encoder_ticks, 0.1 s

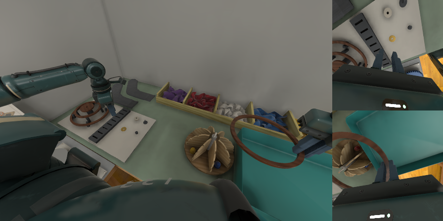R joints 128 54 -123 114 -71 80 -118, 408 -245 1027, 0 0 -100, -17 -98 0, 10. L joints 92 92 -92 116 90 -90 -16, 342 437 957, 0 0 -100, -64 -77 0, 24. Torso joints 391. Base. Head 26 43. Camera 104 36 1325, 66 32 -68, 44 -90 0
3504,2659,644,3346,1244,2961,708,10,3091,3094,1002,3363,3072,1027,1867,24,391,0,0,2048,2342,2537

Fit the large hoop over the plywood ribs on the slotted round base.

3504,2659,644,3346,1244,2961,708,0,3061,3136,1002,3265,3063,1055,1903,24,391,0,0,2048,2341,2535
